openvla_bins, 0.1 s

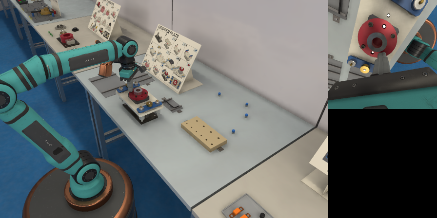R -166 -101 1339, 1 80 59, -29 57 -77, 0. Base. Camera 1700, -1 -80 -59

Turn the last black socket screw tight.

128 128 128 128 162 153 0 128 128 128
